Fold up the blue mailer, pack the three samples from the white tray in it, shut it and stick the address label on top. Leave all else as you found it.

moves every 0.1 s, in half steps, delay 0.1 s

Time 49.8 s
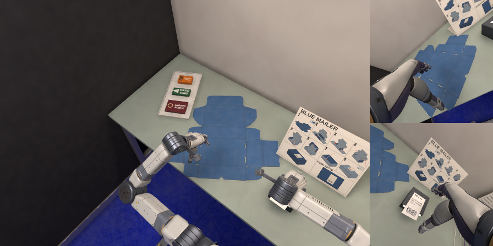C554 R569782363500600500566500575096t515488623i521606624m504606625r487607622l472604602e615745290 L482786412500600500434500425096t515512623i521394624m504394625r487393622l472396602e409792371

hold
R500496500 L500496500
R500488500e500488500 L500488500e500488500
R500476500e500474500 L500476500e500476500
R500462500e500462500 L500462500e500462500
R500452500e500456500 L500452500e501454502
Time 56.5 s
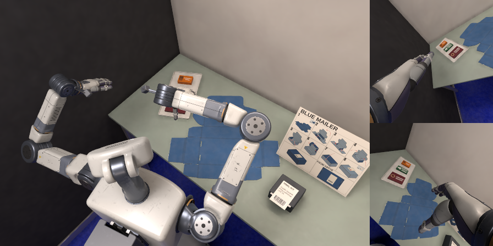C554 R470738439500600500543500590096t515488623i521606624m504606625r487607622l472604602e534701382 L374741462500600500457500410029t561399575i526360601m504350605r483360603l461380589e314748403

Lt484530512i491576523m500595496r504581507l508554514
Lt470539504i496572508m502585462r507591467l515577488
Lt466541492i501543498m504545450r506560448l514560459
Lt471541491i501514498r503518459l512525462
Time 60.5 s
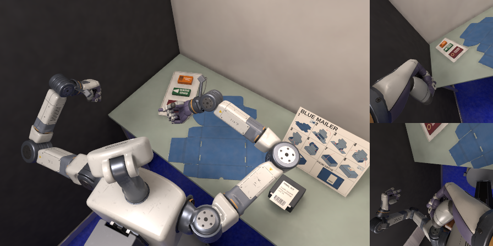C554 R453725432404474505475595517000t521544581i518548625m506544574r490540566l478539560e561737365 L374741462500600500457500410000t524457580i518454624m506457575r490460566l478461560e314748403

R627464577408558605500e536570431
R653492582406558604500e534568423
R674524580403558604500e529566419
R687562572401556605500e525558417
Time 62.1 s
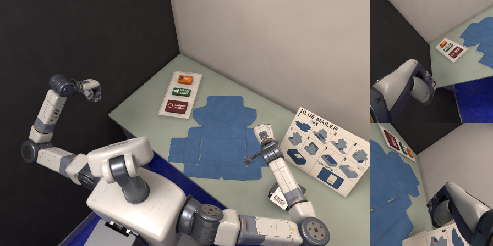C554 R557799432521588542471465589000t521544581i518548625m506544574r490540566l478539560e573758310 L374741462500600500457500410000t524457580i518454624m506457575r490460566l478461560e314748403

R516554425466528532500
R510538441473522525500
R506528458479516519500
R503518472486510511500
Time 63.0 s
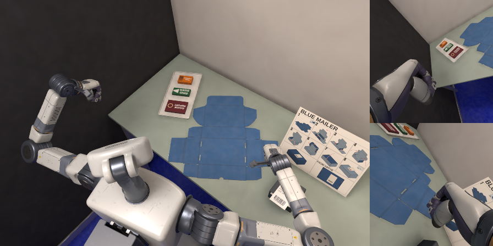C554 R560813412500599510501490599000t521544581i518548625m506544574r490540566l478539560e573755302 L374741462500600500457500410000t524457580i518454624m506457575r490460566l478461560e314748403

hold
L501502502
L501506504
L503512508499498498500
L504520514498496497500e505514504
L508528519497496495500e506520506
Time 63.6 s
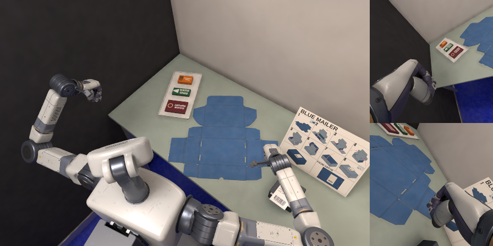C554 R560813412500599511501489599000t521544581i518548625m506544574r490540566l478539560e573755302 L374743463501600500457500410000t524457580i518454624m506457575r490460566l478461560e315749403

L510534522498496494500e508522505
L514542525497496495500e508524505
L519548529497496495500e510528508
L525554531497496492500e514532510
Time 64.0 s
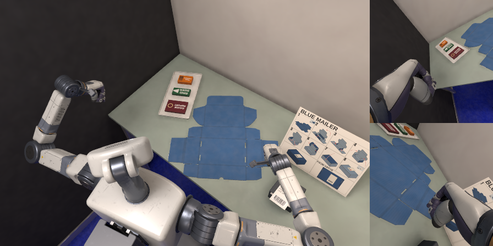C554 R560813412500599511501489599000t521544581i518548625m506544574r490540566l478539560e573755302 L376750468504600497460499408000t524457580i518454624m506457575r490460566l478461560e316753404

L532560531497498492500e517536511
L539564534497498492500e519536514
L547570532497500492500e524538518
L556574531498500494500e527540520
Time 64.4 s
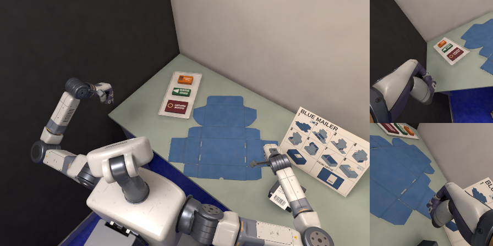C554 R560813412500599510501490599000t521544581i518548625m506544574r490540566l478539560e573755302 L383762474509599495461499408000t524457580i518454624m506457575r490460566l478461560e320760407

L566574529498502494500e532540524
L574574526499504496500e535538528
L582574520499508496500e537536528
L589574516501510497500e538532530
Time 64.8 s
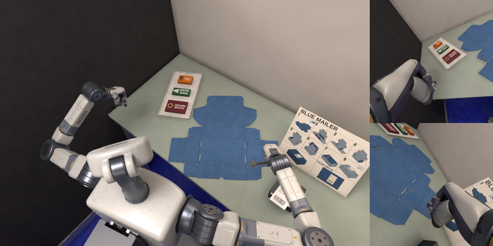C554 R560813412500599510501490599000t521544581i518548625m506544574r490540566l478539560e573755302 L397777479512599493459499409000t524457580i518454624m506457575r490460566l478461560e326768412

L596570509502512496500e541528530
L600568504503514498500e542526532
L603562497506516498500e545522533
L602558491507516500500e545518533
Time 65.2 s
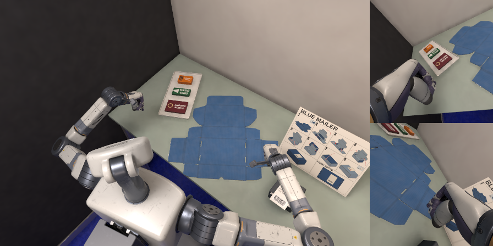C554 R560813412500599510501490599000t521544581i518548625m506544574r490540566l478539560e573755302 L416791481513599493451500413000t524457580i518454624m506457575r490460566l478461560e335773419

L600552485508518502500e543512534
L596546483508518502500e542508532
L593542478510520501500e541504530
L586538475510518501500e539502527
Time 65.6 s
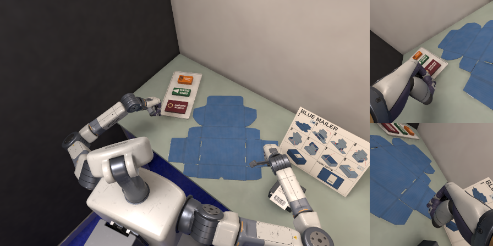C554 R560813412500599510501490599000t521544581i518548625m506544574r490540566l478539560e573755302 L436801478511599497441504420000t524457580i518454624m506457575r490460566l478461560e344775426

L578536473510518501500e536498527
L569532474508518502500e535498525
L560528475508518502500e531496523
L552524478508516502500e529496519
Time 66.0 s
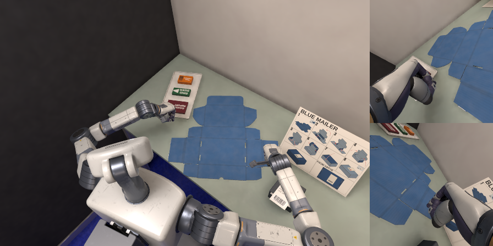C554 R560813412500599510501490599000t521544581i518548625m506544574r490540566l478539560e573755302 L451808473510600502431508428000t524457580i518454624m506457575r490460566l478461560e352774431

L544518479508512502500e525494517
L534516483507510503500e520496513
L525512486504508502500e517496511
L515508490503506501500e509496506
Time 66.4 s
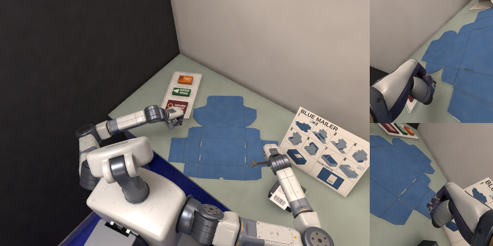C554 R560813412500599510501490599000t521544581i518548625m506544574r490540566l478539560e573755302 L459811470508599506425510434000t524457580i518454624m506457575r490460566l478461560e355774433

L508504495
hold
hold
hold
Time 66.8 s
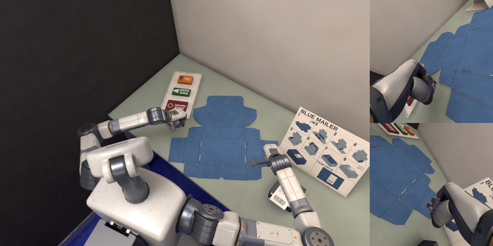C554 R560813412500599511501489599000t521544581i518548625m506544574r490540566l478539560e573755302 L461813469508599507423511437000t524457580i518454624m506457575r490460566l478461560e357773434

R500542500 L500542500
R500584500 L498584501
R500612500 L500612500498502501500
R501602502 L501602502
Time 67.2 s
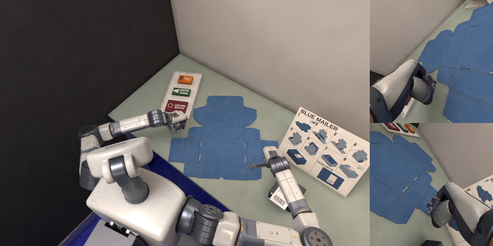C554 R560823412500599510501490599000t521544581i518548625m506544574r490540566l478539560e572760304 L461823469508599506423510437000t524457580i518454624m506457575r490460566l478461560e357778431

R500566500 L500566500
R499526498
R500502500500500500500
hold
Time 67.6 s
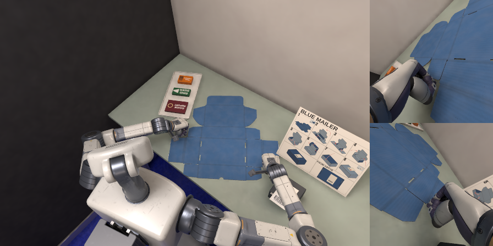C554 R560835412500599510501490599000t521544581i518548625m506544574r490540566l478539560e571764305 L461834469508599506423510437000t524457580i518454624m506457575r490460566l478461560e358782429

hold
hold
R500500500 L500502500
R499504498 L500506500
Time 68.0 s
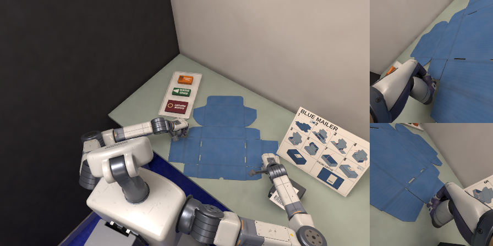C554 R560835412500599510501490599000t521544581i518548625m506544574r490540566l478539560e571764305 L461834469508599506423510437000t524457580i518454624m506457575r490460566l478461560e358782429

R501508497 L500508500
R500510500 L501510502
R500510500 L501510502
R500510500 L501510502
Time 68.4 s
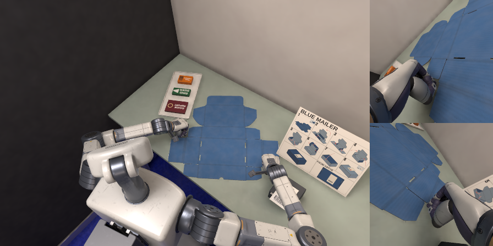C554 R560836412500599510501490599000t521544581i518548625m506544574r490540566l478539560e570764305 L461836469508599506423510437000t524457580i518454624m506457575r490460566l478461560e358782429

R500500500 L500500500
hold
L500500500i498497501
hold
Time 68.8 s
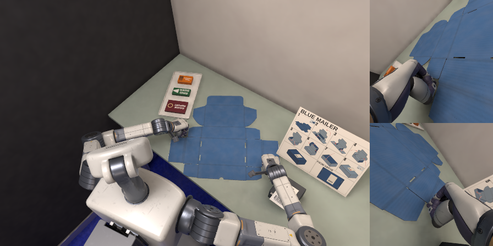C554 R560836412500599510501490599000t521544581i518548625m506544574r490540566l478539560e570764305 L461836469508599506423510437000t524457580i518455624m506457575r490460566l478461560e358782429

hold
Lt498499499i498497501
hold
R500502500 L507504496i499498500
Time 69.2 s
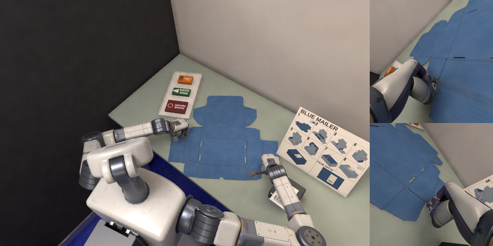C554 R560836412500599510501490599000t521544581i518548625m506544574r490540566l478539560e570764305 L461836469508599506423510437000t523456580i517452625m506457575r490460566l478461560e358782429

R500504500 L512504490t499500500
R497504502 L517506486500498500500i499499500
R494504506i499500500 L514506489t499500500i499495502
R492504505500498500500 L509506492500502500500
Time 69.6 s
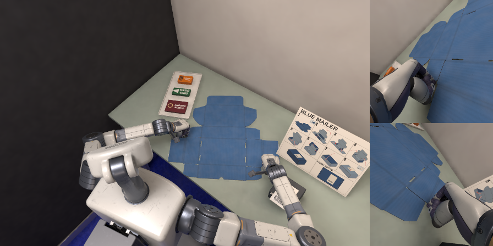C554 R560836412500599510501490599000t521544581i518547624m506544574r490540566l478539560e570765306 L463836467508599507424511436000t522456580i517452624m506457575r490460566l478461560e360784429

R491504501500494500500 L502506499500506500500i500497501
R491504497500492500500 L499506503500508500500i500501500
R488504493500492500500i499502500 L497506507500508500500
R486504493500492500500 L495506508498510501500i500501500
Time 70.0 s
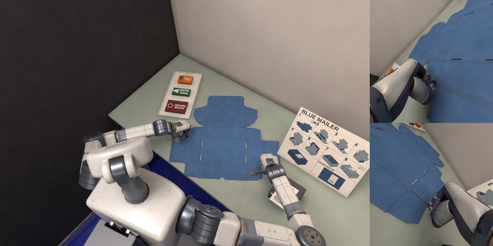C554 R559836412500599511497489599000t521544581i517548625m506544574r490540566l478539560e570764305 L463836467509599507421511440000t521456580i517452625m506457575r490460566l478461560e359783429

R483504492500492500500 L494506509498510501500
R485504495498490501500i499503501 L495504508500508500500i500499500
R491504497498490501500i499503501 L496504505501508502500i500498501
hold
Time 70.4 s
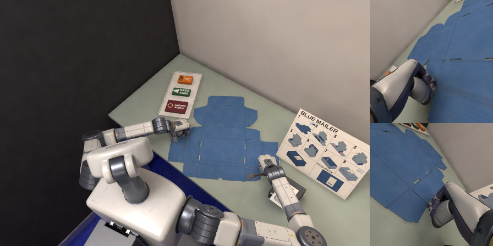C554 R556836411499599511491489599000t521544581i517547624m506544574r490540566l478539560e571764305 L463836468509599506418511444000t521456580i518454624m506457575r490460566l478461560e359781430

hold
Li499497501
Li499496501
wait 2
L501504502
R496504501 Li499495502
L504504502
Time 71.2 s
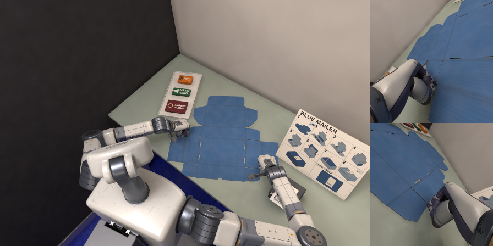C554 R556836411499599511490489599000t521544581i517548625m506544574r490540566l478539560e571763305 L463836468509599506417511446000t521456580i518454624m506457575r490460566l478461560e359781430

R497504502
L504504499
L504504499i499496501
L506504501
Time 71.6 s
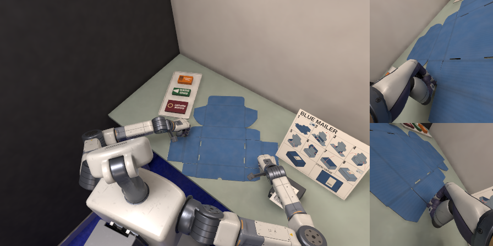C554 R556836411499599511490489599000t521544581i517547624m506544574r490540566l478539560e571764305 L463836469508599506417511446000t521456580i518454624m506457575r490460566l478461560e359781431

R497504502
L504504502i499494502
hold
Ri499503501 L504504502i499493503
L504504502
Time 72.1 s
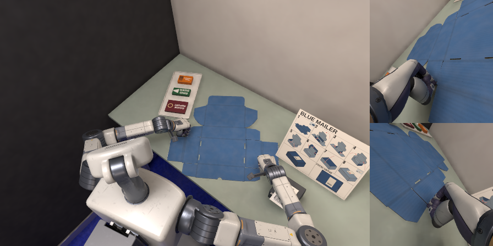C554 R556836411499599511490489599000t521544581i517547624m506544574r490540566l478539560e571764306 L463836469508599506417510446000t521456580i518455623m506457575r490460566l478461560e360781431

L504504502
L504504502i499495502
R497504502 L505504504i499494502
Li499493502
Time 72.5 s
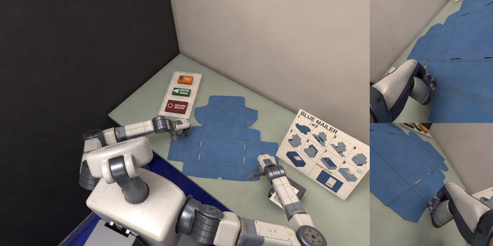C554 R556836411499599511490489599000t521544581i517547624m506544574r490540566l478539560e571764306 L463836469508599506417510446000t521456580i517453624m506457575r490460566l478461560e360781431

Ri499504501 L504504502i498492502
L504504502
R497504502
L504504502i498492502
